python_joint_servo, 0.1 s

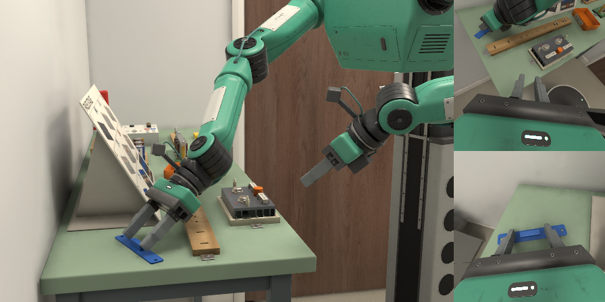R joints 64 -17 -112 30 -153 37 86, 789 153 23, 77 11 -63, 14 -99 0, 64. L joints 12 69 -40 120 -101 33 -27, 481 265 125, 40 -62 -68, -84 -55 1, 22. Torso joints 800. Base. Camera 1067 1077 388, -44 -87 -21, -89 45 -1
right.servo_j([1.121, -0.295, -1.946, 0.518, -2.669, 0.651, 1.507])
right.gripper.move(0.064)
left.servo_j([0.206, 1.213, -0.696, 2.086, -1.771, 0.584, -0.468])
left.gripper.move(0.022)
torso.move(0.800)
base.move(0.000, 0.000, 0.000)

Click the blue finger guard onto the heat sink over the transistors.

right.servo_j([1.121, -0.295, -1.946, 0.518, -2.666, 0.652, 1.504])
right.gripper.move(0.024)
